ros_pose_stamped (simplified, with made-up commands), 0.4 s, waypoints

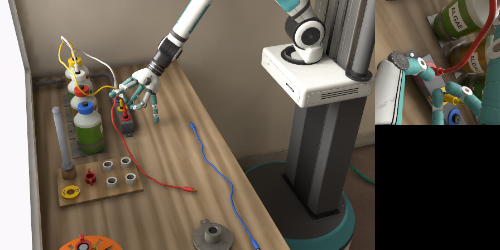R 706 -28 90, 69 20 -70, 25 -97 -3, 24, tips 0 -20 132, 111 -36 131, 12 16 132, -11 16 132, -113 -37 129. Base. Camera 909 1335 998, -24 -77 -59, -95 30 0
pose: {position: {x: 0.7059, y: -0.0282, z: 0.0896}, orientation: {x: -0.915, y: -0.111, z: -0.383, w: 0.064}}
gripper: {position: 0.0240}
thumb: {thumb_x: 0.0000, thumb_y: -0.0201, thumb_z: 0.1324}
index: {index_x: 0.1109, index_y: -0.0358, index_z: 0.1311}
middle: {middle_x: 0.0115, middle_y: 0.0164, middle_z: 0.1323}
ring: {ring_x: -0.0113, ring_y: 0.0163, ring_z: 0.1323}
little: {little_x: -0.1130, little_y: -0.0368, little_z: 0.1290}
base: {forward: 0.0000, left: 0.0000, turn_left: 0.000}

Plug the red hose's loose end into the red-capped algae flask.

pose: {position: {x: 0.6392, y: -0.0450, z: 0.1105}, orientation: {x: -0.956, y: -0.114, z: -0.265, w: 0.050}}
gripper: {position: 0.0244}
thumb: {thumb_x: 0.0000, thumb_y: -0.0205, thumb_z: 0.1328}
index: {index_x: 0.1126, index_y: -0.0365, index_z: 0.1285}
middle: {middle_x: 0.0115, middle_y: 0.0165, middle_z: 0.1324}
ring: {ring_x: -0.0110, ring_y: 0.0158, ring_z: 0.1322}
little: {little_x: -0.1130, little_y: -0.0369, little_z: 0.1290}
base: {forward: 0.0000, left: -0.0001, turn_left: 0.000}
